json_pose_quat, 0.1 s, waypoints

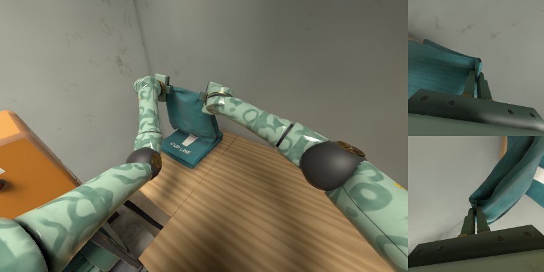R 720 152 354, 86 41 -31, -41 17 -90, 7. L 795 358 351, 95 6 -32, 32 -13 94, 8. Base. Head 14 38. Camera 158 21 588, 76 19 -62, 24 -97 0
{"right": {"position": [0.720, 0.152, 0.354], "rotation": [0.541, -0.603, 0.541, -0.227], "gripper": 0.007}, "left": {"position": [0.795, 0.358, 0.351], "rotation": [0.368, 0.598, 0.548, 0.455], "gripper": 0.008}, "base": [0.000, 0.000, 0.000], "head": [0.244, 0.662]}

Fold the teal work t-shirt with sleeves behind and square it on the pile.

{"right": {"position": [0.708, 0.158, 0.408], "rotation": [0.532, -0.602, 0.553, -0.219]}, "left": {"position": [0.783, 0.365, 0.405], "rotation": [0.361, 0.610, 0.549, 0.444], "gripper": 0.006}, "base": [0.000, 0.000, 0.001], "head": [0.239, 0.666]}
